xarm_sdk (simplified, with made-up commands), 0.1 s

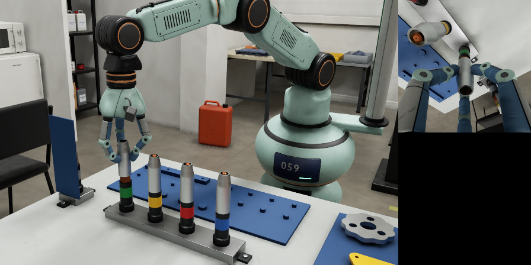R 581 -301 152, 0 0 -100, 22 -98 0, 20, tips 0 -18 145, 16 10 146, -15 9 146. Base. Camera 1252 136 469, -88 -35 -32, -37 93 2
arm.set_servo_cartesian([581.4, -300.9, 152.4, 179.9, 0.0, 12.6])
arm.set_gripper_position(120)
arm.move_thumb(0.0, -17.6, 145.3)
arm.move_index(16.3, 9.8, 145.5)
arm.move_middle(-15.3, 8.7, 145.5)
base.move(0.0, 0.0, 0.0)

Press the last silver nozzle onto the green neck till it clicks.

arm.set_servo_cartesian([581.3, -300.9, 139.4, 179.9, 0.0, 12.6])
arm.set_gripper_position(33)
arm.move_thumb(0.0, 3.0, 133.7)
arm.move_index(-10.5, -5.4, 127.6)
arm.move_middle(10.7, -7.1, 126.8)
base.move(-0.2, 0.1, 0.0)
